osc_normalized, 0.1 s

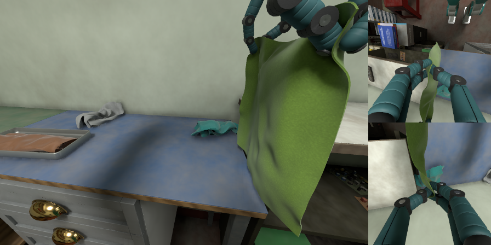R 550 -93 1103, 21 17 -96, 0 99 17, 0, tips 0 -2 145, 12 5 148, -12 2 146. L 348 -92 1095, 1 -31 -95, 0 95 -31, 0, tips 0 4 145, 12 -4 147, -12 -3 147. Base. Head 9 26. Camera 199 14 1075, 89 14 -44, 15 -99 0

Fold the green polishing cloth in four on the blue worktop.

[0.000, 0.000, 0.000, 0.000, 0.000, 0.000, 1.00, 0.000, 0.000, 0.000, 0.000, 0.000, 0.000, 0.000, 0.000, 0.000, 0.000, 0.000, 0.000, 0.000, 0.000, 0.000, 1.00, 0.000, 0.000, 0.000, 0.000, 0.000, 0.000, 0.000, 0.000, 0.000, 0.000, 0.000, 0.000, 0.000, 0.000]
